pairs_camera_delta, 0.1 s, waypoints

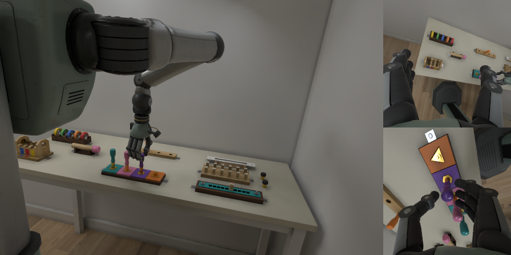R -213 116 934, -8 95 31, -47 24 -85, 31, tips 0 -25 145, 23 23 147, 0 24 147, -23 23 146. L -734 -262 874, 17 56 81, 98 -13 -11, 126, tips 0 76 145, 23 -74 147, 0 -74 147, -23 -74 147. Base. Camera 520, 9 -95 -30

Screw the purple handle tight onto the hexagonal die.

R: position x=-1 y=+0 z=+0 rotation rx=+3.2 ry=-37.5 rz=-12.1 grip=+1 thumb thumb_x=+0 thumb_y=+0 thumb_z=+0 index index_x=+0 index_y=-1 index_z=-1 middle middle_x=+0 middle_y=+0 middle_z=+0 ring ring_x=+0 ring_y=+0 ring_z=+0 | L: position x=+0 y=+0 z=+0 rotation rx=+0.1 ry=+0.0 rz=+0.0 | base forward=+0 left=+0 turn_left=+0.0
